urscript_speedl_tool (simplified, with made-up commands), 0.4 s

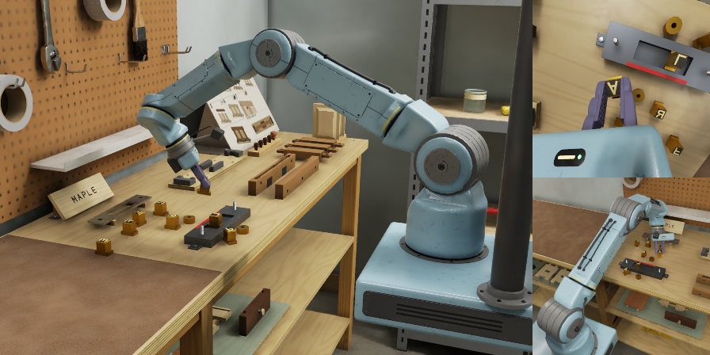R -137 463 1536, 54 84 3, 13 -5 -99, 19. Base. Camera 551, 0 28 96, 100 -1 0

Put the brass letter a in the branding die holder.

speedl(in_tool([0.044, 0.126, 0.064, -0.53, 0.37, 0.82]), a=5)
rq_move(222)
set_base([0.000, 0.000, 0.000])
